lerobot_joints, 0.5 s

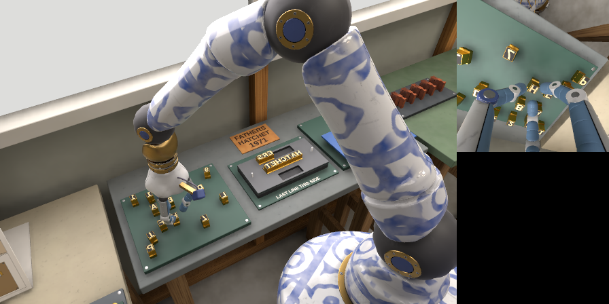R joints 2 31 16 107 -8 42 -44, 503 98 48, 1 5 -100, 47 88 5, 26, tips 0 -21 147, 19 11 147, -18 10 147. Torso joints 528. Base. Camera 89 346 665, 49 -53 -69, -78 -63 -6
{"j1.pos": 1.7, "j2.pos": 30.9, "j3.pos": 16.0, "j4.pos": 106.7, "j5.pos": -8.2, "j6.pos": 42.4, "j7.pos": -43.9, "grip.pos": 18, "thumb_x.pos": 0.0, "thumb_y.pos": -20.7, "thumb_z.pos": 147.0, "index_x.pos": 18.6, "index_y.pos": 10.6, "index_z.pos": 146.8, "middle_x.pos": -18.5, "middle_y.pos": 10.1, "middle_z.pos": 146.6, "t1.pos": 528.1, "forward.pos": 0.0, "left.pos": 0.0, "turn_left.pos": 0.0}

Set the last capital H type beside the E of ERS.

{"j1.pos": 1.0, "j2.pos": 31.8, "j3.pos": 15.5, "j4.pos": 106.9, "j5.pos": -8.9, "j6.pos": 40.8, "j7.pos": -43.1, "grip.pos": 18, "thumb_x.pos": 0.0, "thumb_y.pos": -20.7, "thumb_z.pos": 147.0, "index_x.pos": 18.7, "index_y.pos": 10.4, "index_z.pos": 146.6, "middle_x.pos": -18.5, "middle_y.pos": 10.3, "middle_z.pos": 146.6, "t1.pos": 528.1, "forward.pos": -0.1, "left.pos": 0.2, "turn_left.pos": 0.0}
